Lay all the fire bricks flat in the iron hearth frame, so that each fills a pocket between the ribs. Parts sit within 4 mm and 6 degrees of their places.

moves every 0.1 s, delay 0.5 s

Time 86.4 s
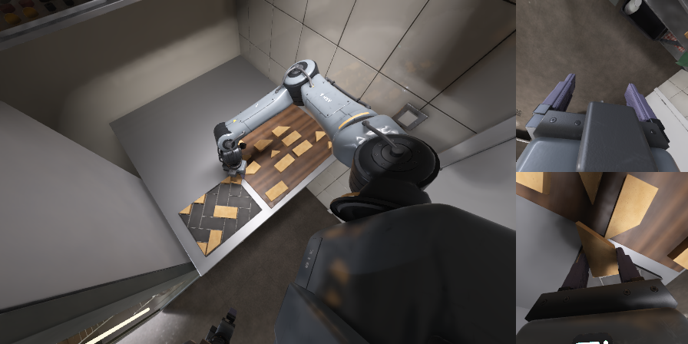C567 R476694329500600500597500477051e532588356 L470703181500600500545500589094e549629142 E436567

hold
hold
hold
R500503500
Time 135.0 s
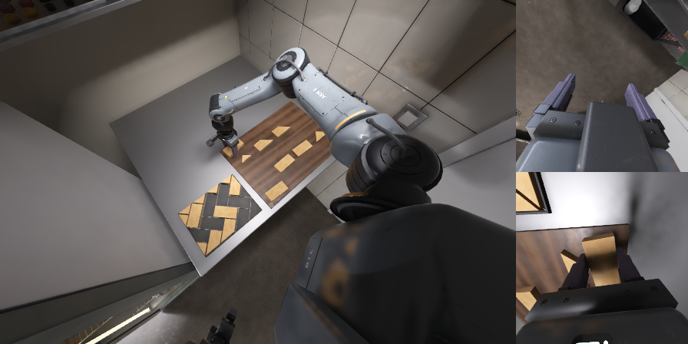C567 R467694366499600500426499568051e526579356 L470703181500600500545500589094e549629142 E436567

R492504442500483500500e470503483
R493506445500484500500
R494506455500487500500
R496506467500490500500
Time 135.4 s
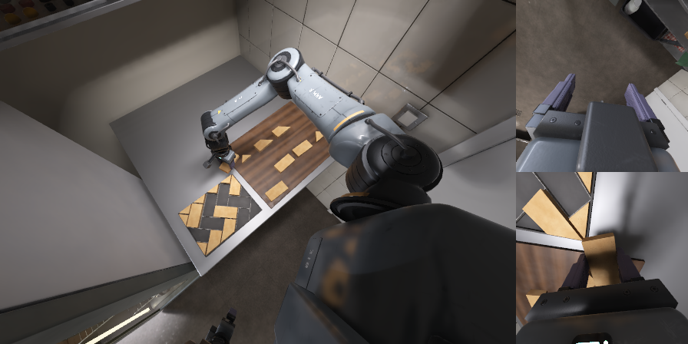C567 R463692343500600500413500549051e521579354 L470703181500600500545500589094e548629142 E436567

R497504481500494500500
R499502491
R500500498500499500500
R500500500
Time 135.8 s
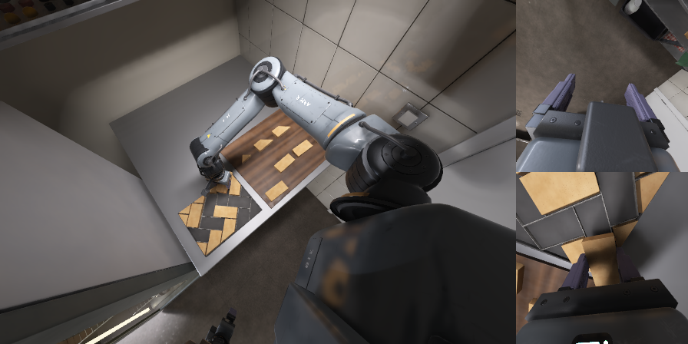C567 R459694314500600500402500521051e509581348 L470702181500600500545500589094e548629141 E436567

hold
hold
hold
R500502500
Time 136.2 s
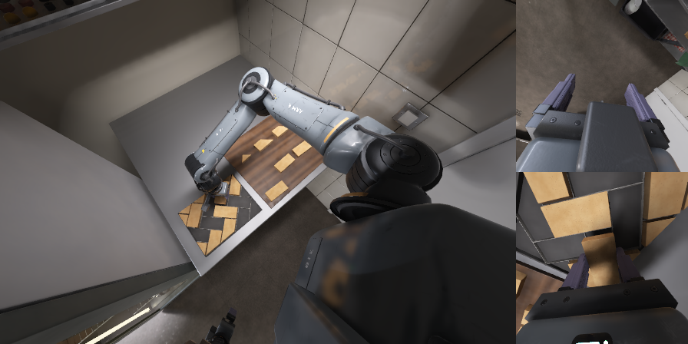C567 R458696304500600500401500511051e503583343 L470702181500600500545500589094e548629142 E436567

R500507500
R500510500
R500511501
R499511500
R499510500
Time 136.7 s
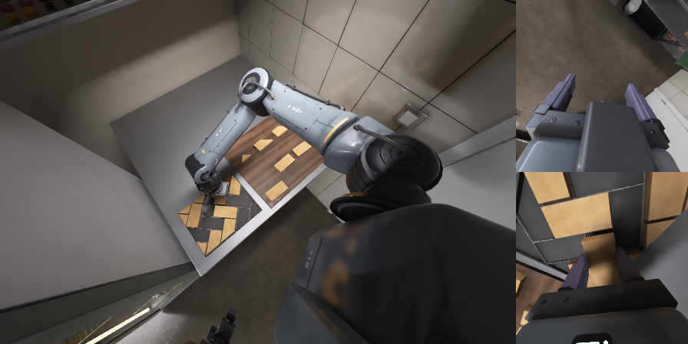C567 R458696304500600500401500510051e503583343 L470702181500600500545500589094e548629142 E436567

R500506500
R500504501
hold
R500500500
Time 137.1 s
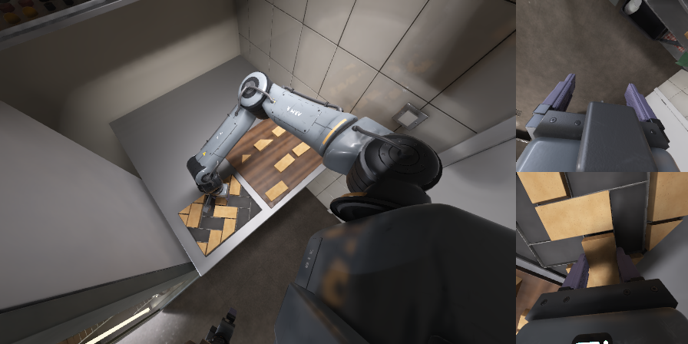C567 R458700304500600500401500511051e503586342 L470702181500600500545500589094e548629142 E436567

hold
hold
R500500500500500500518
hold
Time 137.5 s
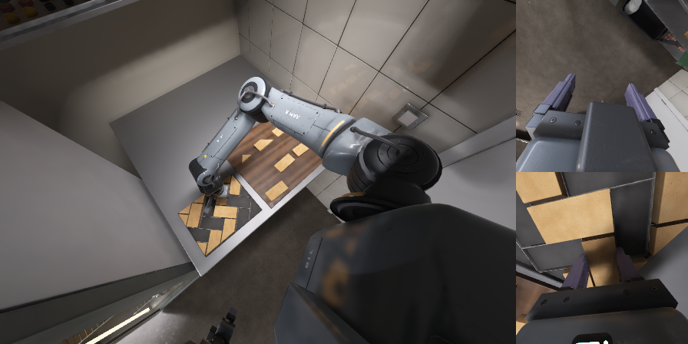C567 R458704304500600500401500510051e502588341 L470702181500600500545500589094e548629142 E436567

hold
hold
hold
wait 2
R500498500
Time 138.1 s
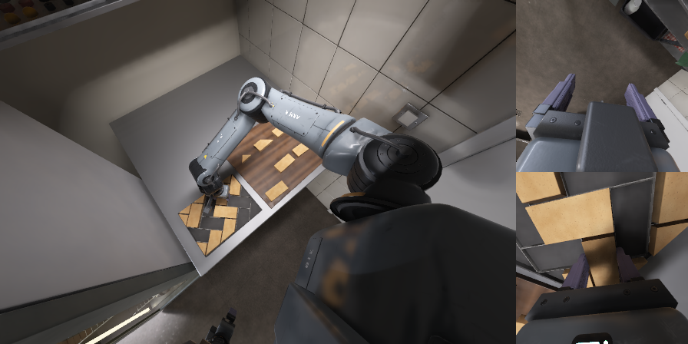C567 R457704304500600500401500511052e502588341 L470702181500600500545500589094e548629142 E436567

R501494500
R502487502
R506481504500502500500
R515481510500504500500
R526485517500506499500
R539492525500509499500
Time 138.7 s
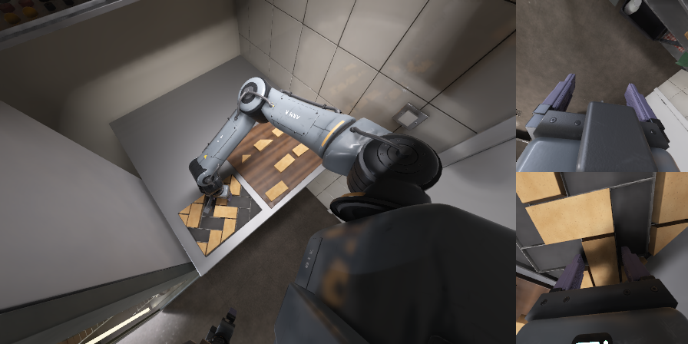C567 R458704304500600500401500510069e502588341 L470702181500600500545500589094e549629142 E436567

R548497531500511500500
R555500535500512500500
R557500537500513500500
R557500537500514500500
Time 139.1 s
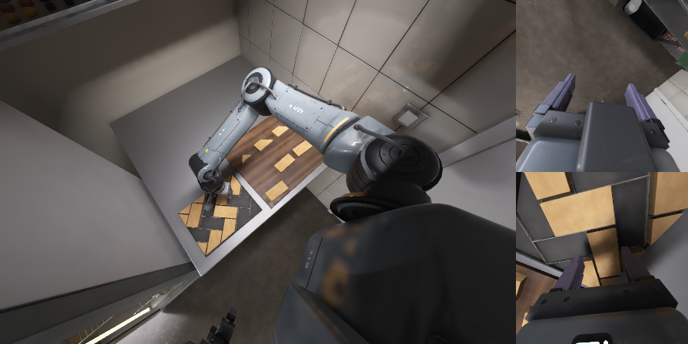C567 R459698305499600500401499512069e506584345 L470702181500600500545500589094e549629142 E436567

R557500537500514500500
R557501537500513500500
R557501537500513500500
R557500537500513500500
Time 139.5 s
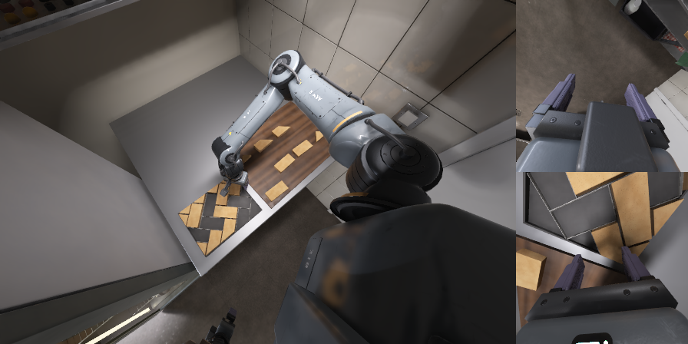C567 R481694319500600500404500529069e527580357 L470702181500600500545500589094e549629142 E436567

R557500538500513499500
R557500538500514499500
R556500537500514500500
R555501536500513500500
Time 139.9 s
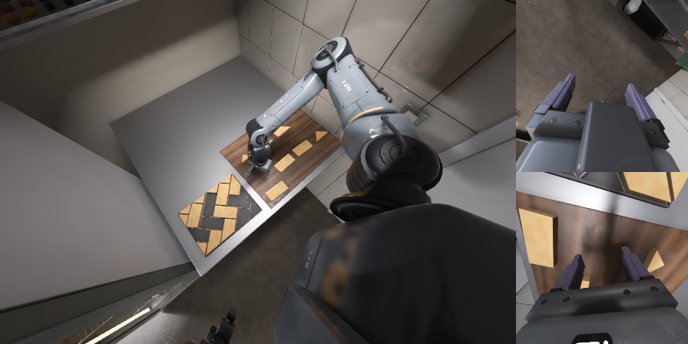C567 R506695335500600500412500548069e557577362 L470702181500600500545500589094e549629142 E436567

R552501534500512500500
R542501528500510500500
R531501520500507500500
R517501512500504500500
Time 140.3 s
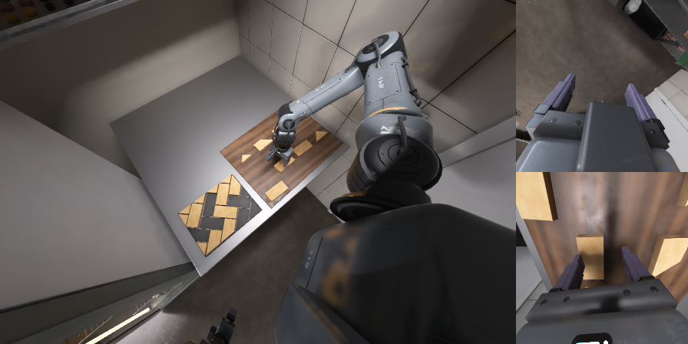C567 R532695351500600500424500565069e584572357 L470702181500600500545500589094e549629142 E436567

R508500506
hold
hold
R500500500
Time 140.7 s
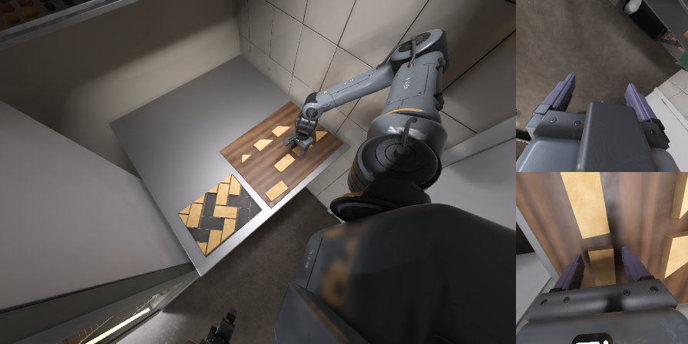C567 R554695365500600500437500578069e599567350 L470702181500600500545500589094e549629142 E436567

hold
hold
R500507500
R500514500
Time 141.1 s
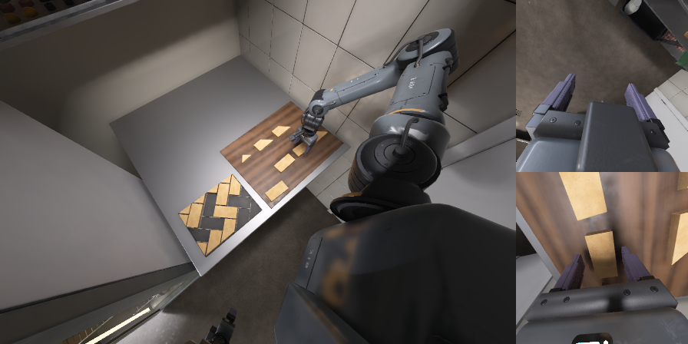C567 R559695368500600499440500580069e601566349 L470702181500600500545500589094e549629142 E436567

R499516500
R500515500501501500500
R501509500
R500503500500500500500
hold
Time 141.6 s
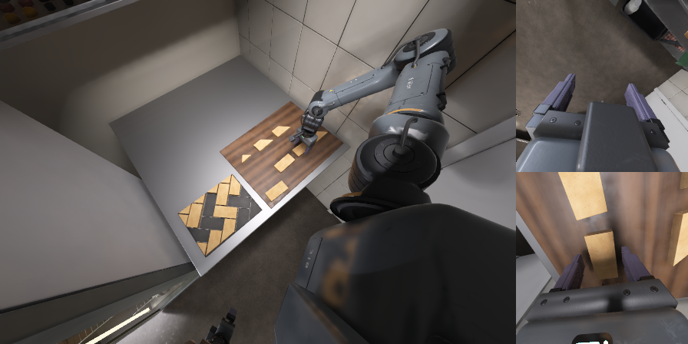C567 R559697369500600500440500580069e600567349 L470702181500600500545500589094e548629142 E436567

hold
R500499500500500500474
hold
hold
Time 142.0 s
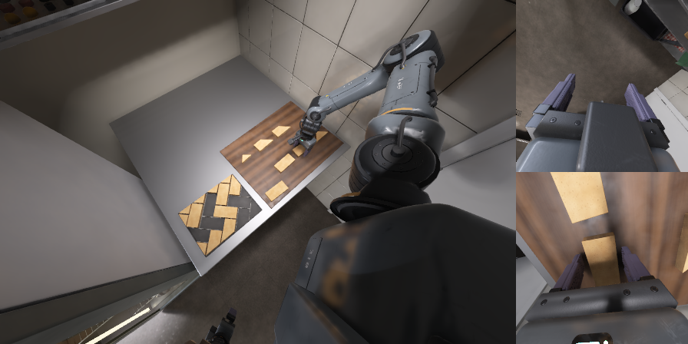C567 R559702368500600500440500580069e595569352 L470702181500600500545500589094e548629142 E436567

hold
hold
hold
hold
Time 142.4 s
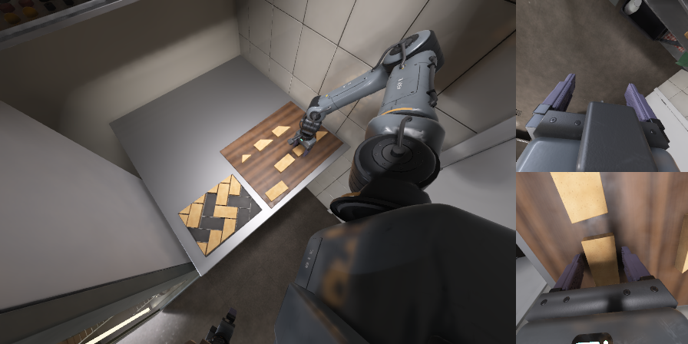C567 R559702369500600500440500580069e595569352 L470702181500600500545500589094e548629142 E436567

R500498500
R500494500
R498486499
R495480496500501500500
R486479489500503500500
R477483480500504500500
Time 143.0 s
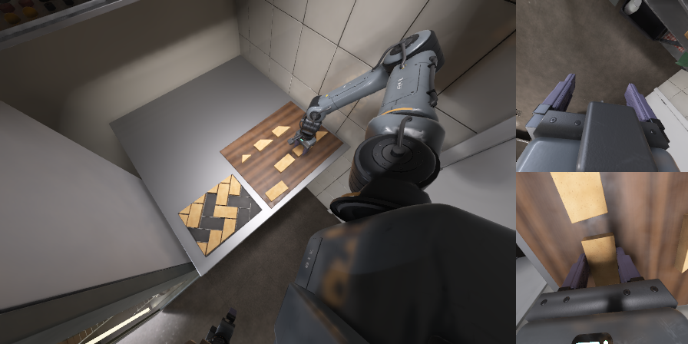C567 R559702369500600500440500580051e595569352 L470702181500600500545500589094e548629142 E436567

R465490471500506500500
R456496464500508500500
R450499459500509500500
R448500457500510500500
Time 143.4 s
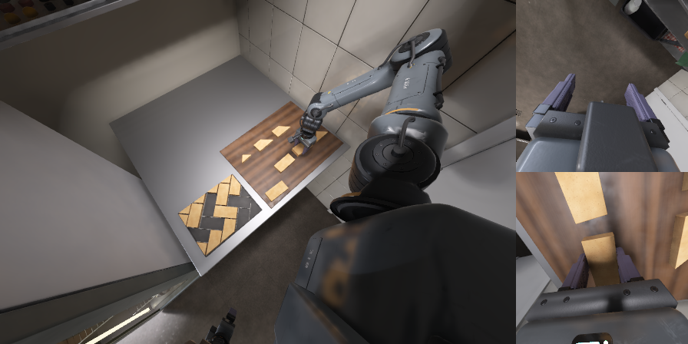C567 R558698368500600500440500580051e599567350 L470702181500600500545500589094e549629142 E436567

R448500457500510500500
R448500457499510500500
R448500457499510500500
R448499457500510500500e433517505
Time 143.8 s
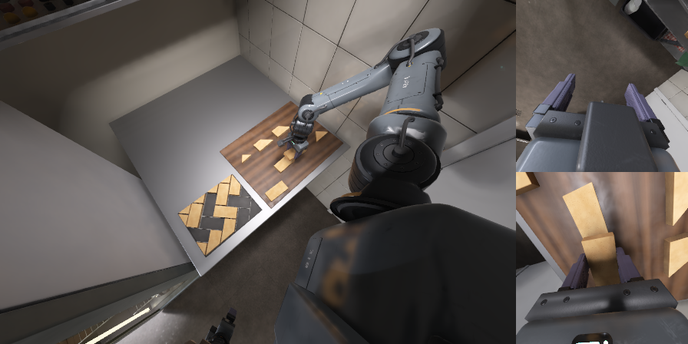C567 R543692356500600500448500586051e595568352 L470702181500600500545500589094e548629142 E436567

R448499456500510500500
R448499457500510500500
R449499457500510500500
R448499457500510500500
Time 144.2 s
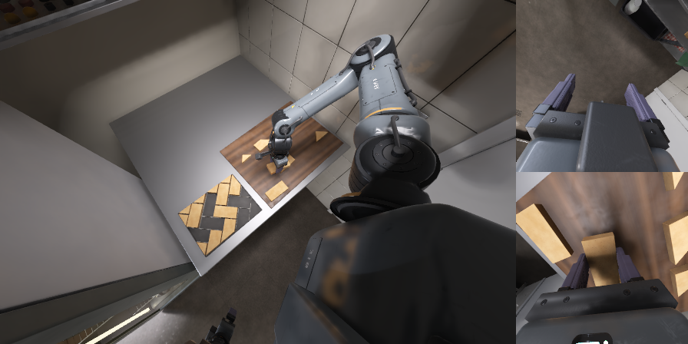C567 R520692337500600500462500592051e574575360 L470702181500600500545500589094e548629141 E436567

R447499457500510500500
R447499457500510500500
R448500457500510500500e443510465
R449501457500509500500e447508461
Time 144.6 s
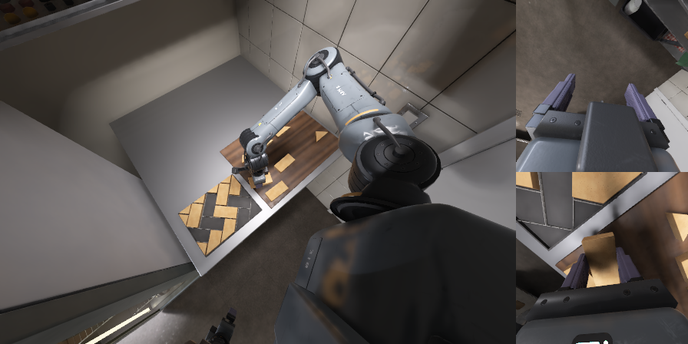C567 R497692318500600500476500597051e545583360 L470702181500600500545500589094e548629141 E436567

R450503458500509500500e453509458
R453506461500509500500
R462507468500507501500
R472506476500505501500
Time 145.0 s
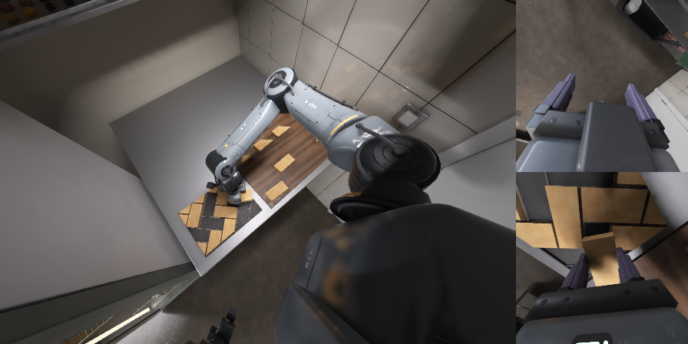C567 R474692300500600500491500600051e517591350 L470702181500600500545500589094e548629141 E436567

R484504487500503500500
R492502494
hold
hold
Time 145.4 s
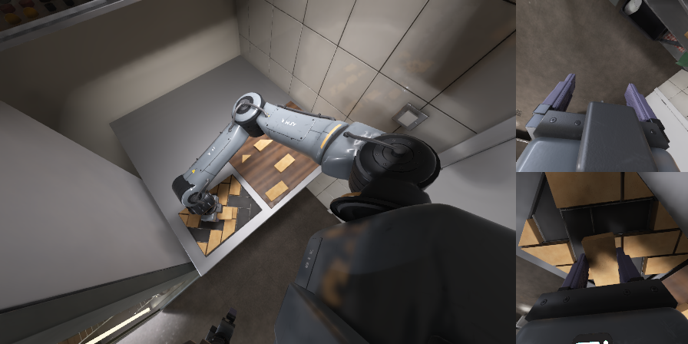C567 R454694284501600500504500600051e496595332 L470703181500600500545500589094e548629141 E436567

hold
R500499500500501500500
hold
hold
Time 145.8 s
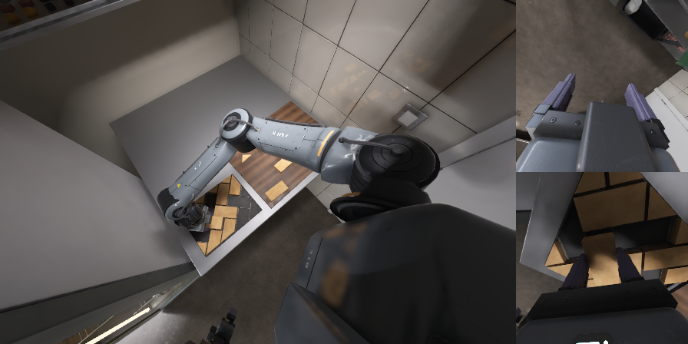C567 R443696275500600500510500599051e490597323 L470703181500600500545500589094e548629142 E436567

R500503501
R500507501
R500511500
R500512500
